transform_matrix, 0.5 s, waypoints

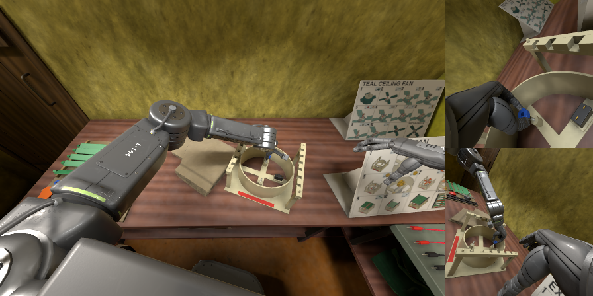R 450 -302 1083, 11 28 -95, 71 65 27, 81, tips 13 -10 103, 18 89 104, 3 90 105, -11 90 102, -24 88 86. L 589 -74 881, 0 0 -100, -94 34 0, 8, tips 14 -25 105, 13 -52 106, 6 -38 53, -8 -36 47, -18 -35 43. Base. Head 14 49. Camera 130 17 1415, 64 16 -75, 24 -97 0
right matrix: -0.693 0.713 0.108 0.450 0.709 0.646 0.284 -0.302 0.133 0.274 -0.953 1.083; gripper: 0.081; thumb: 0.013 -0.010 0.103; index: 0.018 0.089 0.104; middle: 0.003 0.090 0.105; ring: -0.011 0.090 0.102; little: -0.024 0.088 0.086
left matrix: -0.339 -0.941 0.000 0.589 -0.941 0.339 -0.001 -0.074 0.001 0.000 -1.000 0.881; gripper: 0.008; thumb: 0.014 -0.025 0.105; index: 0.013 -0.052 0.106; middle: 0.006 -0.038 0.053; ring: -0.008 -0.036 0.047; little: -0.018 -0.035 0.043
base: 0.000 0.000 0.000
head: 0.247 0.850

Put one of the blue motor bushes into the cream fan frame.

right matrix: -0.693 0.713 0.109 0.450 0.709 0.646 0.283 -0.302 0.132 0.273 -0.953 1.083
left matrix: -0.339 -0.941 -0.015 0.590 -0.940 0.339 -0.024 -0.073 0.027 0.006 -1.000 0.874; gripper: 0.000; thumb: 0.013 -0.037 0.101; index: 0.014 -0.039 0.102; little: -0.018 -0.034 0.044
